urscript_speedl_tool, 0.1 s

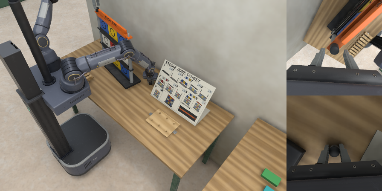R 56 1207 1269, 7 96 28, 97 0 -25, 27. L -362 737 1627, 0 100 0, -25 0 -97, 51. Base. Camera 1227, 0 73 68, 100 1 0

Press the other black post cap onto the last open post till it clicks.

speedl(in_tool([0.000, 0.000, 0.000, 0.00, 0.00, 0.00]), a=5) # right
rq_move(228) # right
speedl(in_tool([0.003, -0.004, -0.021, 0.00, 0.00, 0.00]), a=5) # left
rq_move(138) # left
set_base([0.000, 0.000, 0.00])
